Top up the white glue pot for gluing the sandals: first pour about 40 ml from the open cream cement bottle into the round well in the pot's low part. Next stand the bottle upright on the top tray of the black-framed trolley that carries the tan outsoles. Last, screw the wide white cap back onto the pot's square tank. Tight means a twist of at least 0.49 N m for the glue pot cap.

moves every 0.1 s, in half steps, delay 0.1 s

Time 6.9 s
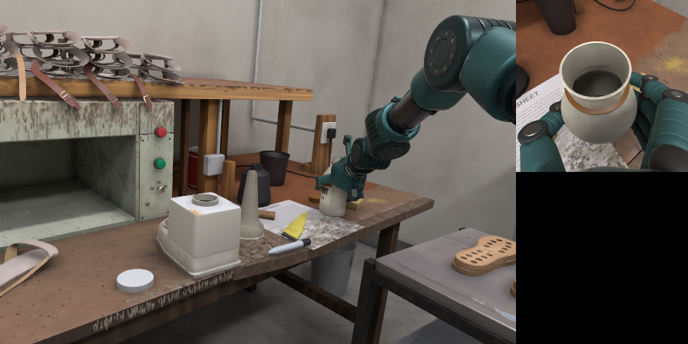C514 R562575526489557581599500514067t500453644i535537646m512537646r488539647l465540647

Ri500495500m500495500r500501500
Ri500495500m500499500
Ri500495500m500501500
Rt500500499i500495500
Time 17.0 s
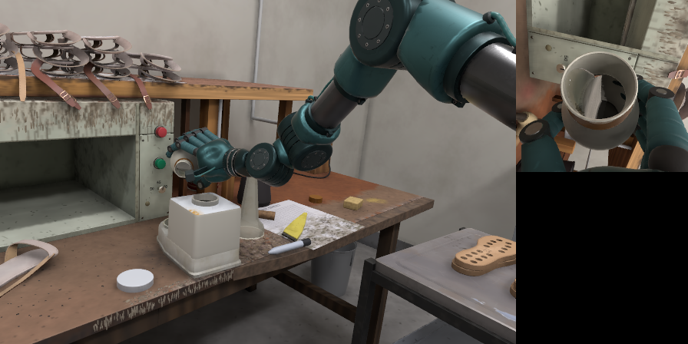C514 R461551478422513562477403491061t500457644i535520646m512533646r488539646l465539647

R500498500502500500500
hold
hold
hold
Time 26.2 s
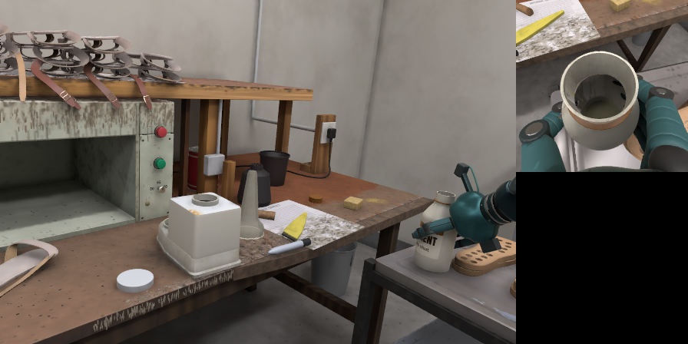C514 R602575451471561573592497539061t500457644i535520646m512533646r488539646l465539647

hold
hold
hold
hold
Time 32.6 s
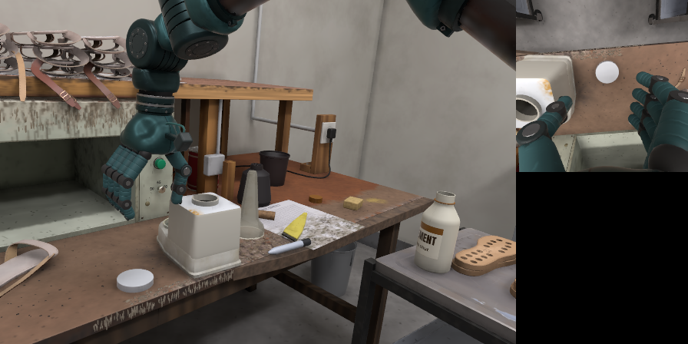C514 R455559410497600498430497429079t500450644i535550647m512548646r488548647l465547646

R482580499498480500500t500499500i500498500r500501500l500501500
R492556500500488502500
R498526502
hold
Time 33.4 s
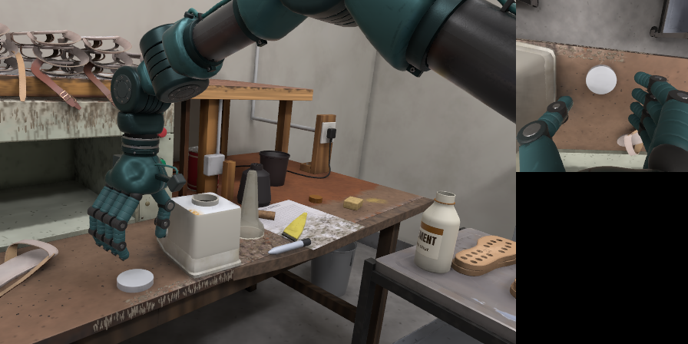C514 R453571410498600497438496421080t500450644i535549647m512548646r488548647l465548646

R496540498
R496564496
R496570496
R498568498
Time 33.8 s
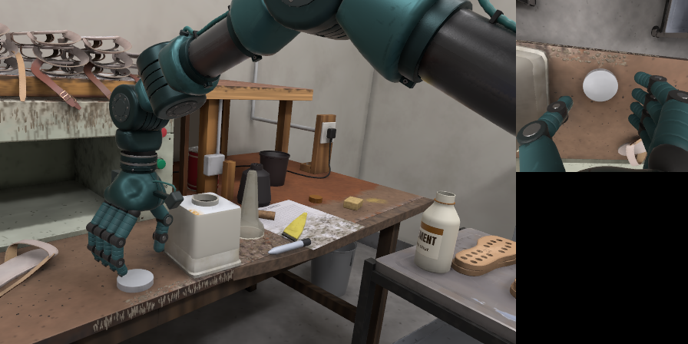C514 R452582409498600497438496422080t500450644i535549647m512548646r488548647l465548646

R498552500
R500536500
R500522500
R500514500
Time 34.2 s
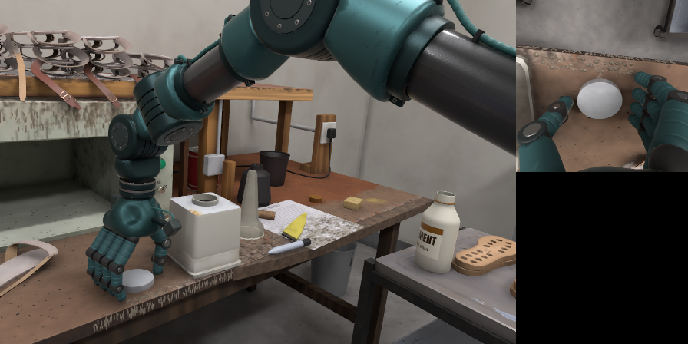C514 R452590410498600498438497422080t500450644i535549647m512548646r488548647l465548646

hold
hold
hold
hold
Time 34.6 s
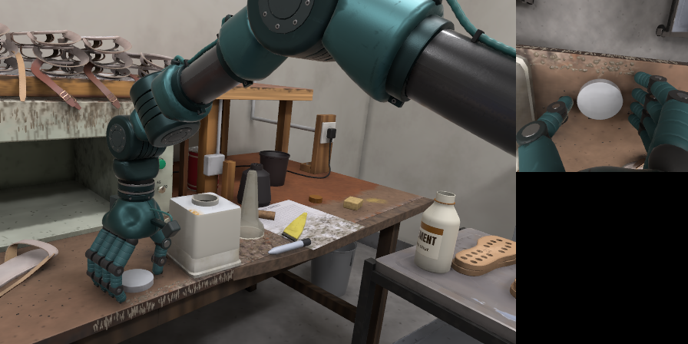C514 R452590410499600499438498422080t500450644i535549647m512548646r488548647l465548646

hold
hold
R502504500t500503500i500496500m500496500r500496500l500496500
R502498500t500505500i500495500m500495500r500495500l500495500
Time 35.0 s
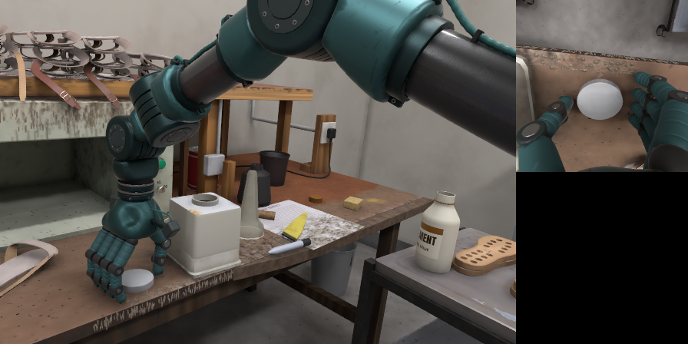C514 R452590410499600499438498422079t500450644i535548647m512547646r488548647l465547646

Ri500495500m500495500r500495500l500495500
R500498500i500496500r500496500
Rt500503500l500498500
Rt500499500i500499500r500499500l500499500
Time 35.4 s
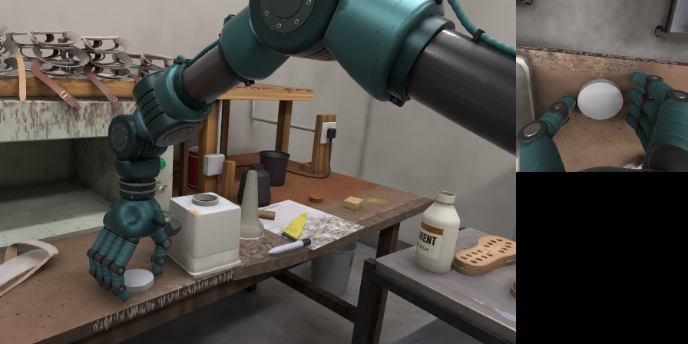C514 R452590410498600497438497422071t500453644i535543647m512543646r488543647l465543646

Rt500504500i500497500m500497500r500497500l500497500
Rt500502500i500499500m500499500r500499500l500499500
Rt500505500i500499500m500499500r500498500l500498500
Rt500501500i500501500m500501500r500501500l500501500
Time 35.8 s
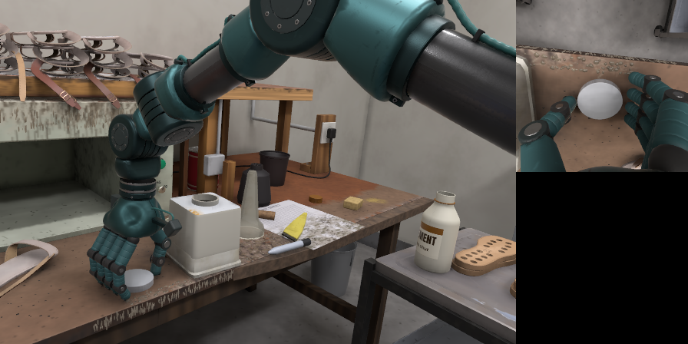C514 R452590410498600497438496422068t500455644i535541647m512541646r488541647l465541646

Rt500503500i500497500m500497500r500497500l500497500
Rt500505500i500495500m500495500r500495500l500495500
hold
Rt500505500i500495500m500495500r500495500l500495500
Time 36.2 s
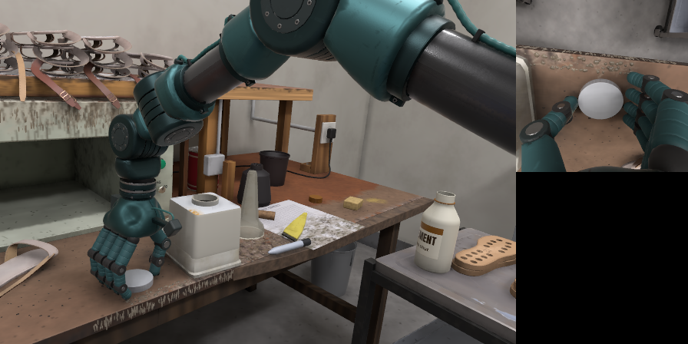C514 R452589410498600497438496422061t500459644i535538647m512538646r488537647l465538646

Rt500505500i500495500m500495500r500495500l500495500
Rt500500501i500495500m500495500r500499500l500495500
Ri500495500m500500501r500501500l500495500
Ri500495500m500501500r500501500l500495500
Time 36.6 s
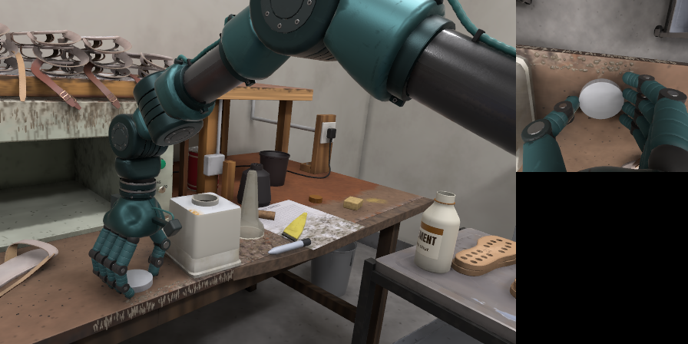C514 R452589410498600497438497422058t500459645i535532647m512535647r488536647l465532646

Ri500495500l500495500
Ri500495500l500495500
Ri500495500l500495500
Rt500500499i500495500l500495500
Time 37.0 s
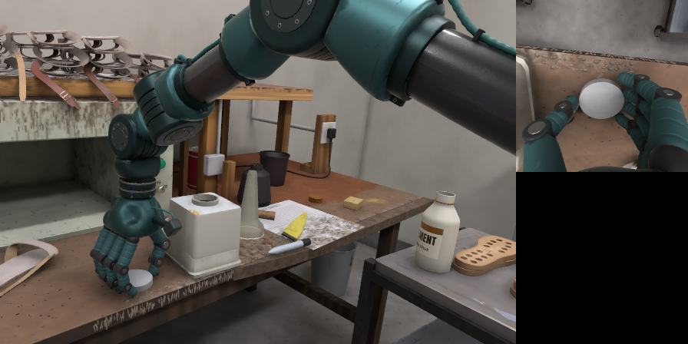C514 R452589410498600497438497422059t500459645i535527647m512536647r488537647l465527646

Ri500495500l500495500
Ri500495500l500495500
Ri500495500l500495500
Ri500495500l500495500
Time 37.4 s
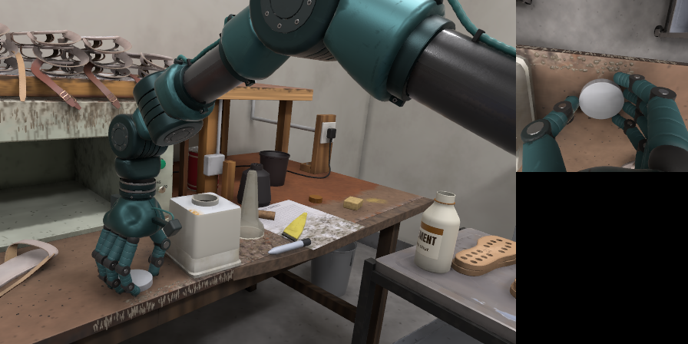C514 R452589410498600497438497422060t500459644i535521647m512536647r488537647l465521646

Ri500495500l500495500
Ri500495500l500495500
Ri500495500l500501500
Ri500495500l500501500
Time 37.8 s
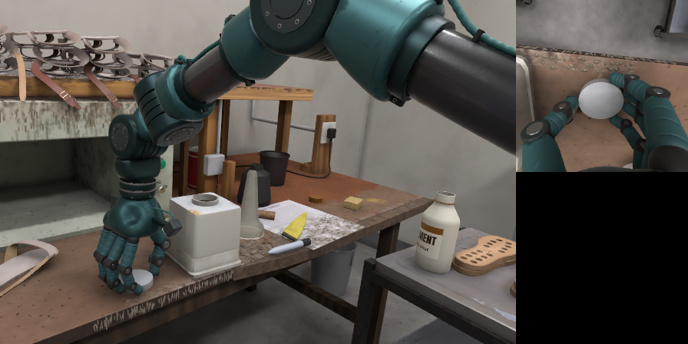C514 R452589410498600497438496422060t500458644i535515647m512536647r488537647l465518647

Ri500495500
Ri500494500
Ri500497500
Rt500511499i500496498m500496500r500496500l500496499
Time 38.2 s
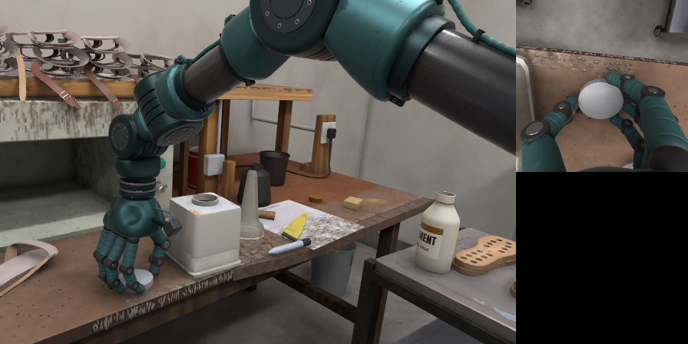C514 R452589410498600497438496422060t500458644i535512647m512536647r488537647l465519647

Rt500523496i500492496m500491499r500491499l500491497
Rt500533492i500488495m500487498r500487498l500487496
R500496500500498500500i500489495l500488496
R500484500500492500500t500531491i500488495m500485497r500485497l500487496
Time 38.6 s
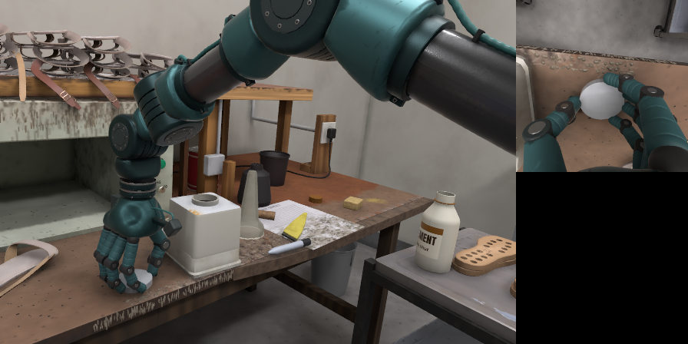C514 R452589410498600497438496421054t500463644i535510646m512535647r488536647l465516646

R500466500500482500500m500484497r500484497
R500448500500470500500
R500428502500462500500i500489496
R504408506500460500500
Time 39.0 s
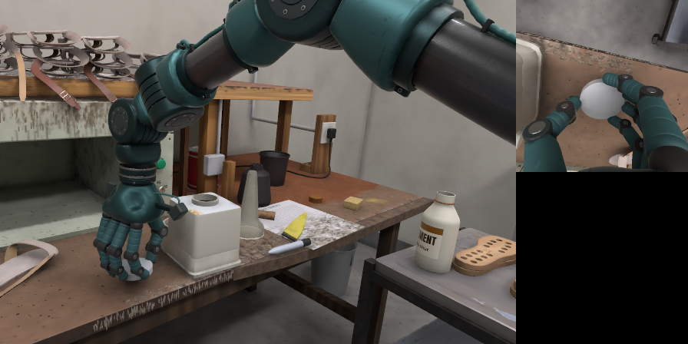C514 R452579410498600497454496411054t500462644i535509646m512535647r488535647l465516646

R511396511500458500500
R517392517500458500500
R527400529500456498500
R544414546500454498500
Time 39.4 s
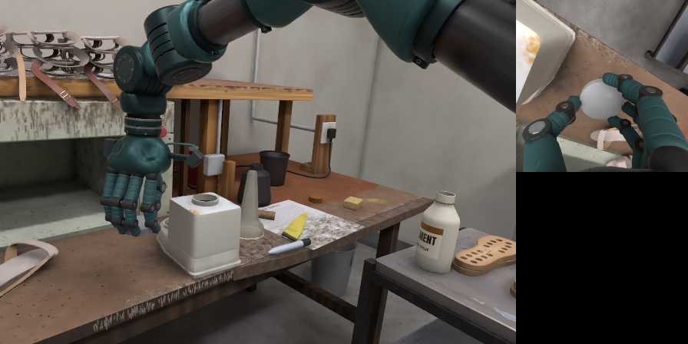C514 R455558413499600497482497402054t500462644i535509646m512535647r488535647l465516646

R557432561500450500500
R566444573500448500500
R566456573500448500500
R566464573500452498500
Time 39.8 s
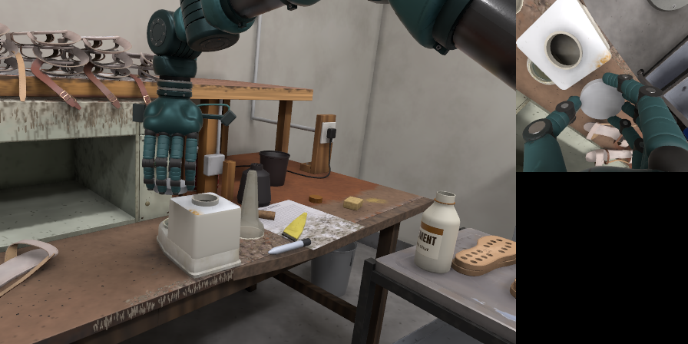C514 R468546427500600497518497402054t500462644i535509646m512535647r488535647l465516646

R557472563500458498500
R545482550500468500500
R528490531500480500500
R513496515
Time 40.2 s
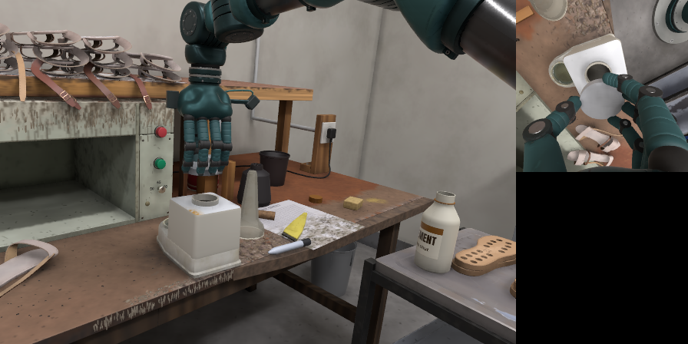C514 R477542437501600497541497409054t500462644i535509646m512535647r488535647l465516646

R502500504
hold
hold
R502520500
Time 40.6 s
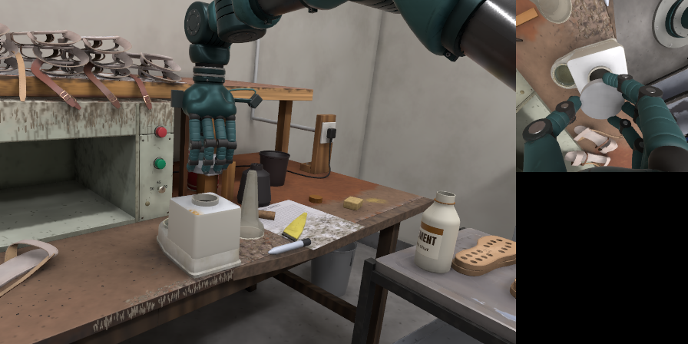C514 R478542438502600497542496409054t500462644i535509646m512535647r488535647l465516646

R504542502498500498500i500490496
R506558502
R504558502
R502544500
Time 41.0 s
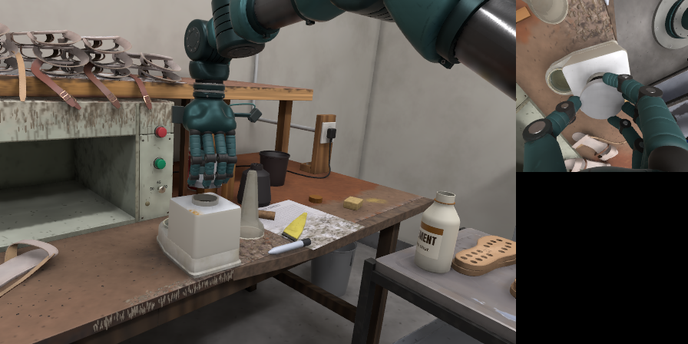C514 R479552438502600496542495409054t500462644i535509646m512535647r488535647l465516646

R502530500
R500518500
R500516500
hold
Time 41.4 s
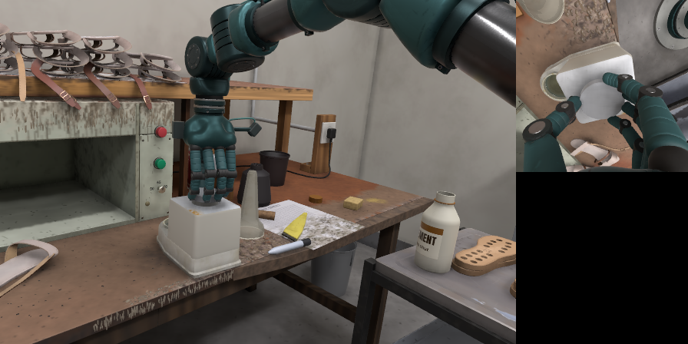C514 R479557438502600496542495409054t500462644i535509646m512535647r488535647l465516646

hold
Ri500492497
hold
hold
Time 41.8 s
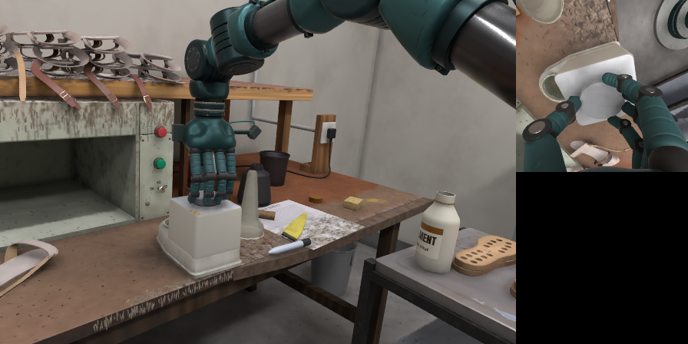C514 R479557438502600496541495409054t500462644i535509646m512535647r488535647l465516646

R500504500500504502500
R500510500500510502500
R500514500500528500500
R500518500500550500500
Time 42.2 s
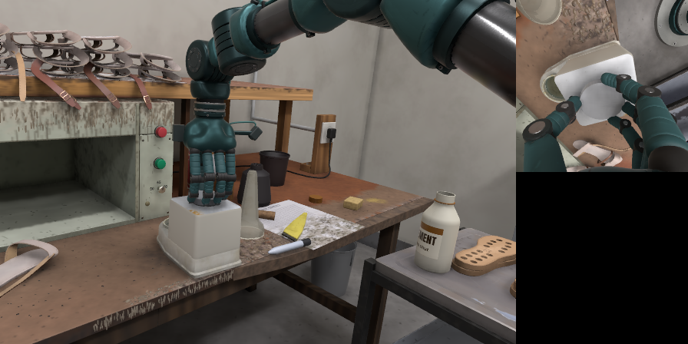C514 R479558438501600496534496406054t500463644i535507646m512535647r488536647l465516646

R500520500500576500500
R500524498500596500500i500495499
R500526498500608500500i500491496m500486498r500486498
R500530498500612500500
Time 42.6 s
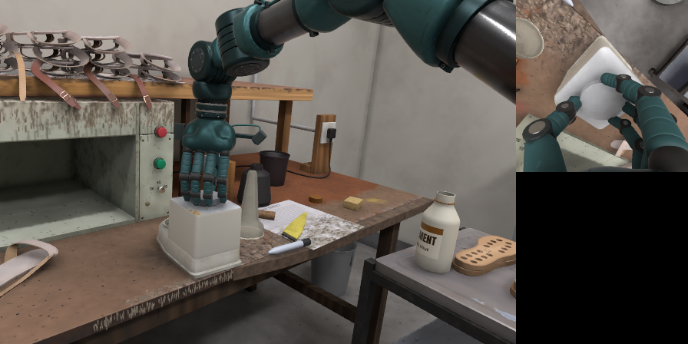C514 R479558438499600496474496404054t500463644i535507646m512535646r488536647l465516646

R498530498500612500500
R498530500500612500500
R498530500500614500500
R498528498500618500500
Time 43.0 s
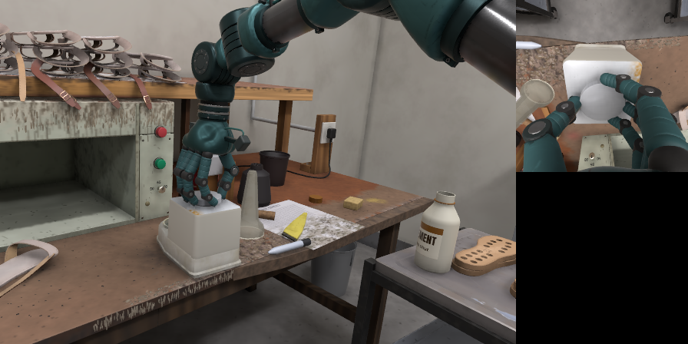C514 R479558438496600498413496451054t500463644i535506645m512535646r488536647l465516646

R498528500500618500500
R498530500500618500500
R498530500498618500500
R498530500498618500500
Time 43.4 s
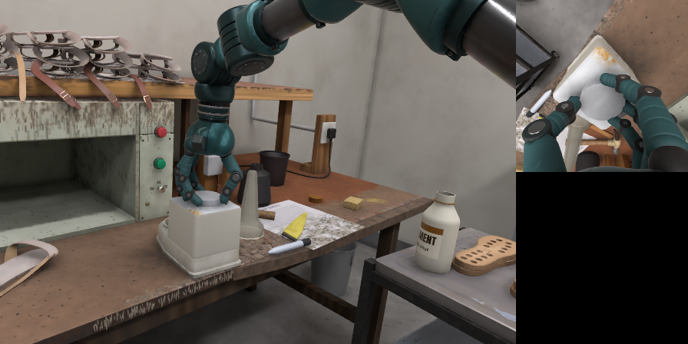C514 R478558437496600502404496529054t500463643i535506645m512535646r488536647l465515646

R500530502498618500500
R500530502500620500500
R500530502500618500500
R500530502500616500500
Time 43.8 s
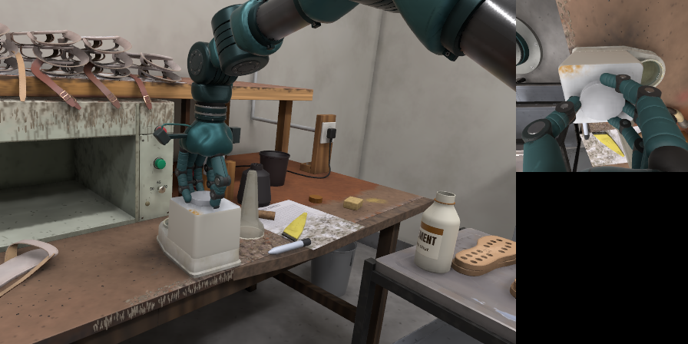C514 R478558438499600503455496589054t500463643i535506645m512535646r488536647l465515646

R502532502500612500500
R502534502500610500500
R502538502502602500500
R502538502502596500500
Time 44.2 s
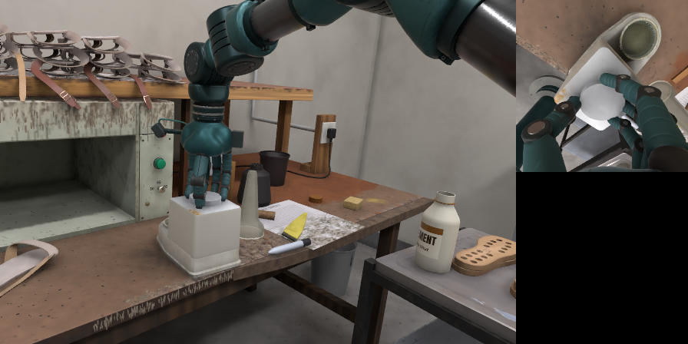C514 R478559438500600503527497596054t500463643i535506645m512535646r488535647l465515646

R502540500502586498500
R502542502502578498500
R502542500502566498500
R504542500502556498500
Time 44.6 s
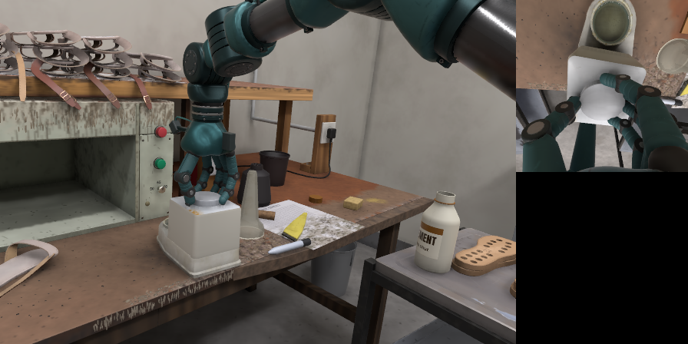C514 R478559438501600502572498570054t500462643i535505645m512535646r488535647l465515646

R504542500502548496500
R502542500500544496500
R502542498500536498500
R504542498502530498500
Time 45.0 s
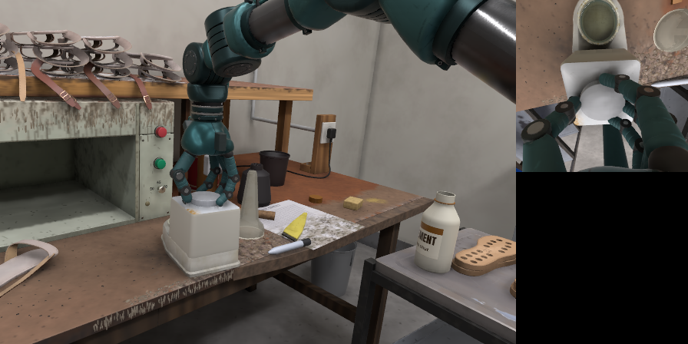C514 R478559438502600501587498548054t500463643i535505645m512535646r488536646l465516646

R504542496502522496500
hold
R502542498
hold
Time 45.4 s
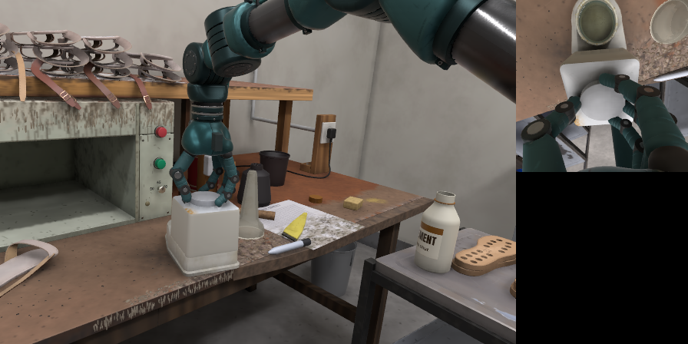C514 R478559438502600502590498543054t500463643i535505645m512535646r488536647l465516646

hold
hold
hold
hold
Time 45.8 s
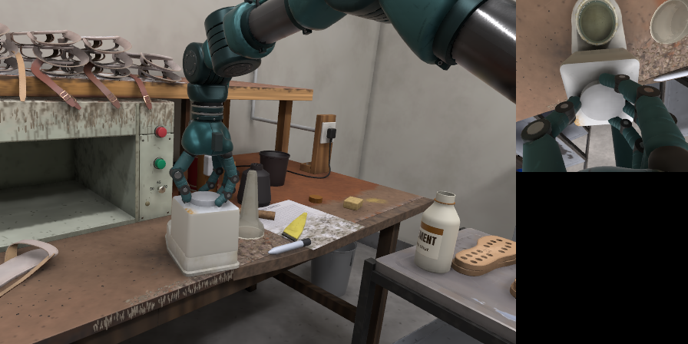C514 R478559438502600502590498543054t500463643i535505645m512535646r488536647l465516646

R502532498500500498500
R500524498500496498500
R500510498
R500500498500500496500t500523495i500495498m500489499r500489499l500491497
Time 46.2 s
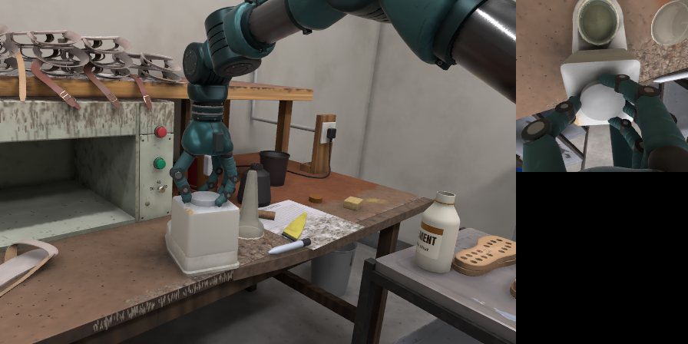C514 R478559438502600501589498545054t500463643i535505645m512535646r488536647l465516646

R500498498t500508499i500498499m500496500r500496500l500497499
Rt500499500i500499500m500501500r500501500l500501500
R500498500i500500499
Rm500501500r500501500
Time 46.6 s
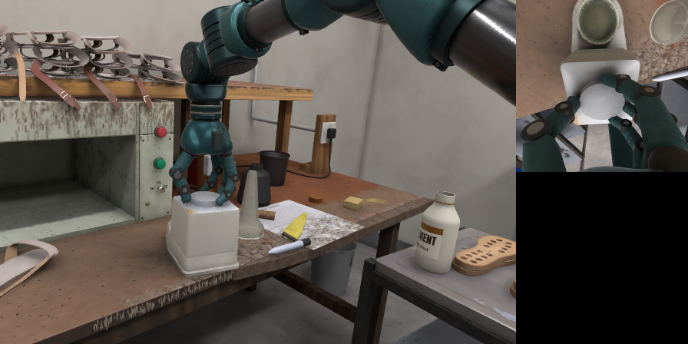C514 R478558438504600501589496545058t500460643i535506646m512536647r488537647l465517647

Rt500500499i500501500m500501500r500501500l500501500
Rt500498500i500503500m500503500r500503500l500503500
Rt500493500i500510500m500507499r500507499l500509499
Rt500489501i500520501m500511500r500509500l500515500
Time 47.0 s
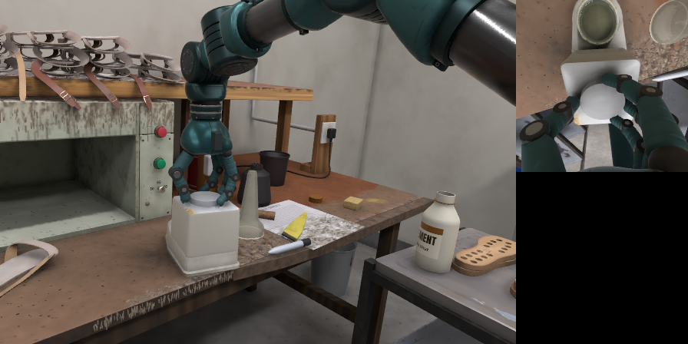C514 R478558438504600501589496545063t500459643i535509645m512539647r488540647l465521647

Rt500489501i500522500m500511500r500510500l500519499
Rt500493501i500528500m500508500r500507500l500524499
Rt500497501i500526499m500502500l500520499
R500498500t500499500i500516500r500501500l500508500
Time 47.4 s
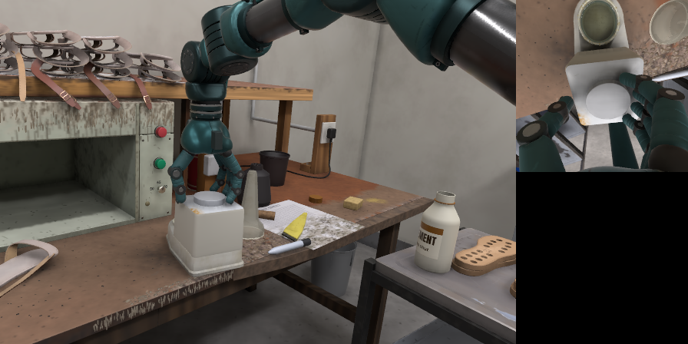C514 R478558438503600501589496545082t500450644i535538645m512550647r488550647l465546646

R500486500t500501500i500508501m500498500r500499500l500500501
R500468500t500502500i500503501r500498500l500498501
R500444500t500502500i500501501m500499500r500499500
R500428500t500499500i500502500r500498500l500501500
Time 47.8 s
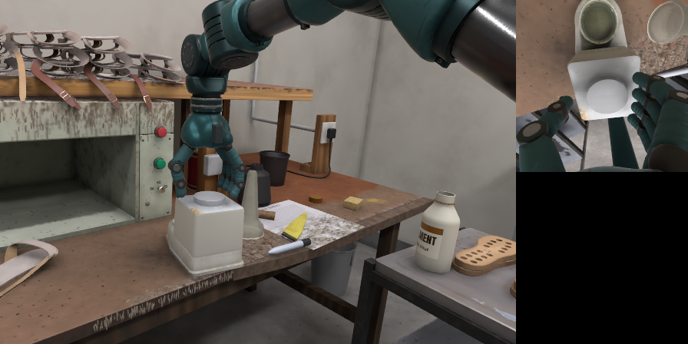C514 R478552438504600501589496545080t500451644i535546646m512548647r488549647l465547647

R500418500t500499500
R500416500t500498500i500503500m500501500r500501500l500503500
R500416500500500500500t500498500r500501500
R500422500
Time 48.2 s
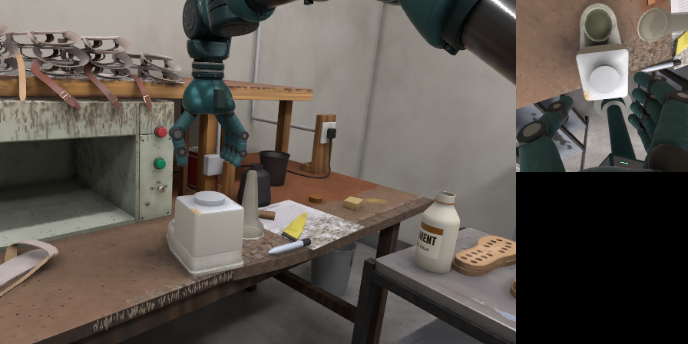C514 R478535438503600502589496545081t500450644i535549646m512549647r488549647l465549647

R500440500t500498500m500501500r500501500
R500460500m500501500
R500480500
hold
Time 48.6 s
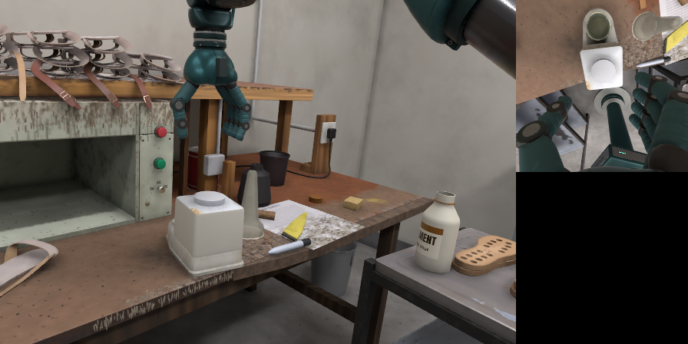C514 R478526438503600502589497545082t500449644i535549646m512549647r488550647l465549647

hold
R500500498
hold
R500510500t500501500i500499500m500499500r500499500l500499500
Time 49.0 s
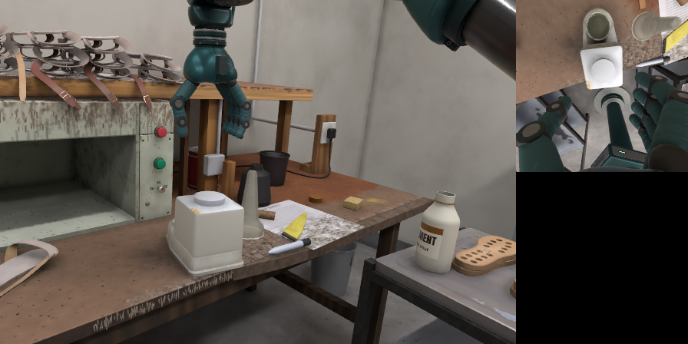C514 R478526438503600502589496545083t500448644i535549646m512549647r488550647l465549647

R502532502
R506558502m500499500r500499500l500501500
R508578502t500506500i500498500m500498500r500498500l500499500
R508590502t500501500
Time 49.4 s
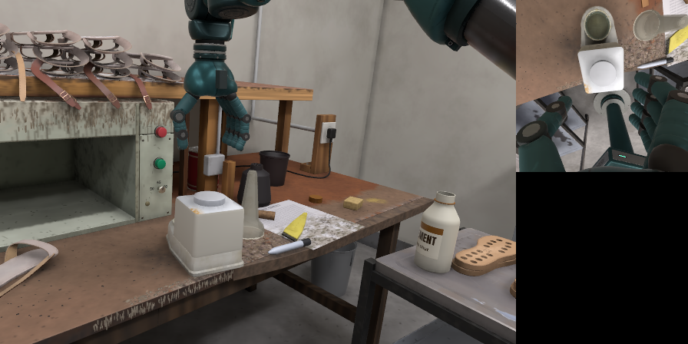C514 R479536438504600501589496545081t500450644i535548646m512549647r488549647l465549647

R506594502500502502500t500502500m500499500r500499500l500499500
R504586500t500510500i500495500m500495500r500496500l500496500
R502568500t500499500i500498500m500499500r500499500l500499500
R500548500t500501500m500499500r500499500l500499500
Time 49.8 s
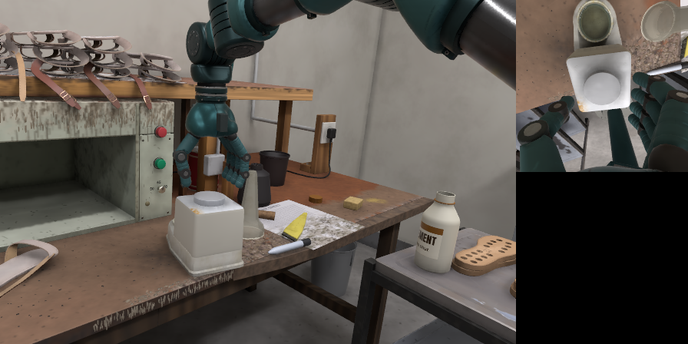C514 R480553438503600501590497544073t500454645i535545646m512545647r488546647l465547647

R500536500t500508499i500496500m500496500r500496500l500496500
R500522500t500499500i500501500m500500501r500499500l500499500
Rm500501500
Ri500502500m500502500r500501500
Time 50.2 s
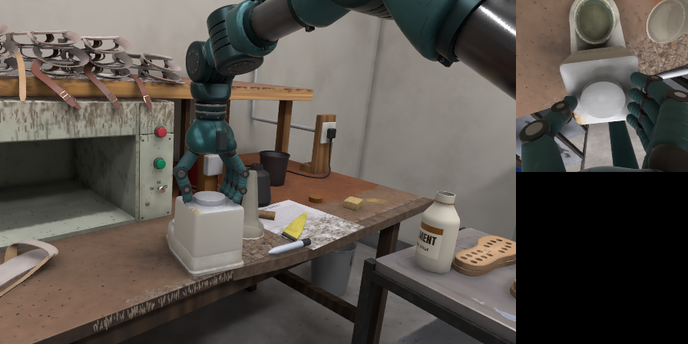C514 R480558439503600501590497544071t500455644i535545646m512545647r488545647l465545647

Rt500502500i500498500m500499500r500498500l500498500
Rt500504500i500495500m500495500r500495500l500495500
Ri500495500
Rt500505500i500495500m500495500r500495500l500495500
